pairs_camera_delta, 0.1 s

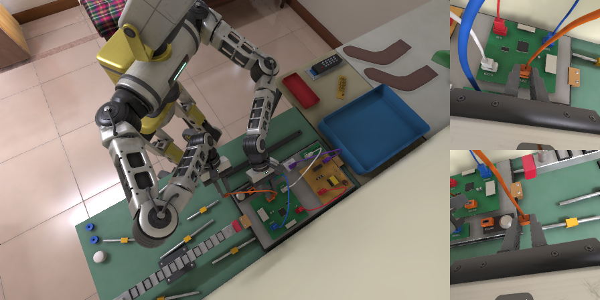R 0 151 765, 36 83 42, -85 47 -21, 18. L 169 157 783, 36 83 42, -85 47 -21, 18. Base. Camera 1631, 3 -36 -93

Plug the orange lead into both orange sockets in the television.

R: position x=+0 y=+0 z=+0 grip=-18 | L: position x=+2 y=+6 z=+4 rotation rx=-0.1 ry=+0.0 rz=+0.0 grip=-18
